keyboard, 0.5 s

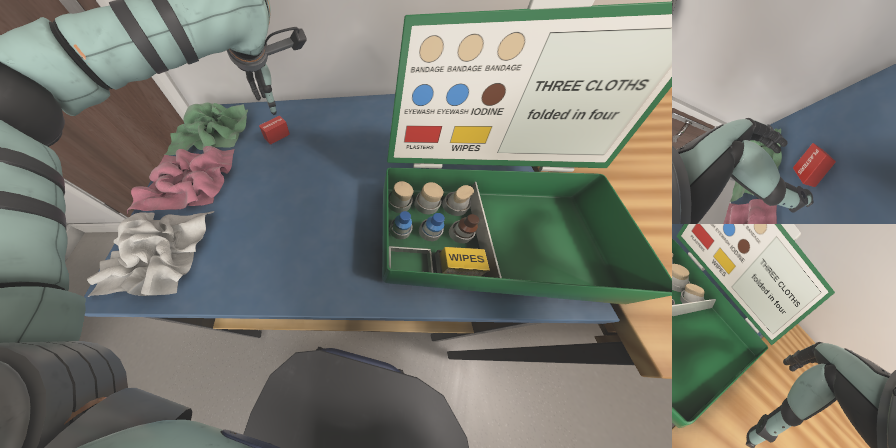R 462 219 124, 0 100 0, 6 0 100, 81, tips 13 -10 103, 18 88 105, 3 89 105. L -176 280 493, 0 100 -1, 51 -1 -86, 61, tips 12 -3 104, 18 -77 105, 3 -77 105. Base. Head 14 43. Camera 1212, -6 86 51, 100 7 0

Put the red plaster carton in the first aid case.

L> a12 f64 w23 q6
